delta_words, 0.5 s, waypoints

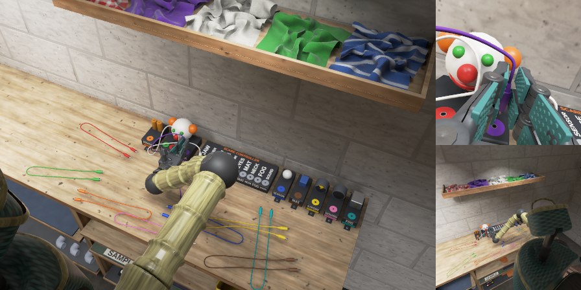R -150 1302 1161, 43 0 90, 90 1 -43, 11. Camera 2249, 0 75 66, 100 0 0

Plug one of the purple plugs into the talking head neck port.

R right 4 down 24 away 4 close 11
